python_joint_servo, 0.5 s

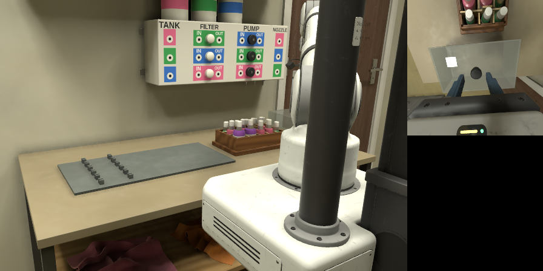R joints 45 61 45 0 74 45, 581 -517 158, 0 0 -100, 100 1 0, 50. Torso joints 496. Base. Camera -368 515 382, 83 -50 -26, -51 -86 2
arm.servo_j([0.781, 1.066, 0.781, -0.003, 1.298, 0.783])
arm.gripper.move(0.050)
torso.move(0.496)
base.move(0.000, 0.000, 0.000)

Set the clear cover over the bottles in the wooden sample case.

arm.servo_j([0.781, 1.088, 0.792, -0.004, 1.264, 0.781])
